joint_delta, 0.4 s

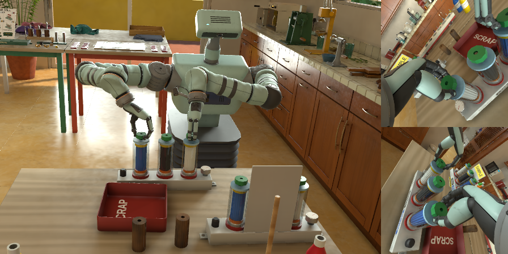R joints 71 89 -45 99 141 -80 -12, 520 -307 995, 0 0 -100, 48 88 0, 26, tips 13 18 104, 19 58 105, 6 56 105. L joints 103 13 -58 83 92 -122 119, 518 -136 993, 0 0 -100, -100 9 0, 26, tips 12 -18 104, 21 -57 106, 5 -56 105. Torso joints 173. Base. Camera 1754 -337 1518, -92 14 -37, 13 99 7

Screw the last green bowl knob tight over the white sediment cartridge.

R514563466622278633834504t500498500i500502500m499501500 L423531578543435652138504t500502500i500498500m501497500 B500500500
